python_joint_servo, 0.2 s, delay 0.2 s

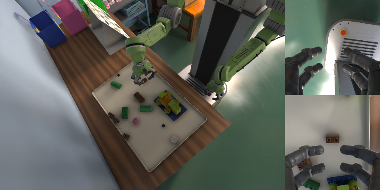R joints -18 -19 63 68 124 144 -29, 446 -74 818, 0 1 -100, -99 17 0, 26, tips 19 -21 130, 18 21 130, -18 21 130, -18 -22 130. L joints -7 -45 1 106 160 73 -98, 124 192 560, 0 0 -100, 11 -99 0, 40, tips 18 28 146, 18 -28 146, -18 -28 146, -18 28 146. Torso joints 663. Base. Camera 640 332 1516, -15 -43 -89, -77 62 -17
right.servo_j([-0.322, -0.334, 1.093, 1.180, 2.159, 2.506, -0.498])
right.gripper.move(0.026)
right.move_thumb(0.019, -0.021, 0.130)
right.move_index(0.018, 0.021, 0.130)
right.move_middle(-0.018, 0.021, 0.130)
right.move_ring(-0.018, -0.022, 0.130)
left.servo_j([-0.114, -0.786, 0.021, 1.854, 2.787, 1.283, -1.705])
left.gripper.move(0.040)
left.move_thumb(0.018, 0.028, 0.146)
left.move_index(0.018, -0.028, 0.146)
left.move_middle(-0.018, -0.028, 0.146)
left.move_ring(-0.018, 0.028, 0.146)
torso.move(0.663)
base.move(0.000, 0.000, 0.000)

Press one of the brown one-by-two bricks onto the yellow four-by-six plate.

right.servo_j([-0.312, -0.339, 1.090, 1.180, 2.157, 2.503, -0.503])
right.move_index(0.018, 0.020, 0.130)
left.servo_j([-0.116, -0.786, 0.021, 1.854, 2.786, 1.282, -1.702])
